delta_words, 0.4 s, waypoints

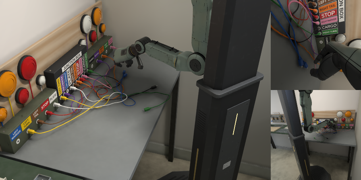R -73 822 1560, 7 77 64, -99 0 12, 10, tips 20 35 148, 21 77 150, 8 53 90, -13 48 79. Base. Camera 880, -1 54 84, 100 1 0

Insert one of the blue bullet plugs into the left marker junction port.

R left 5 down 39 away 1 cw 2 tipright 1 open 1t500500501i500500500m500500500r500500500 B500500500
